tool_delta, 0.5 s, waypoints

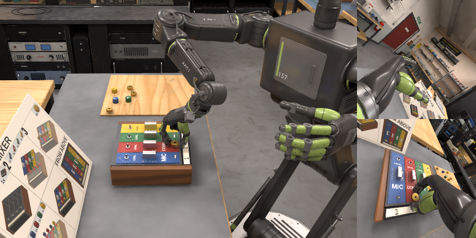R 1 690 906, 0 100 0, -89 0 45, 33, tips 15 23 124, 24 70 125, 6 71 126, -9 41 64, -21 39 57. L 202 363 555, -96 -9 28, 26 13 96, 96, tips 15 12 123, 21 -106 124, 4 -106 125, -13 -107 122, -28 -104 102. Base. Camera 782, 1 55 83, 100 -2 0

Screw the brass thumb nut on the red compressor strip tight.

R498500500501499388500t500500500i500500500m500500500r499500502l500500501 L500501501500500500500 B500500500
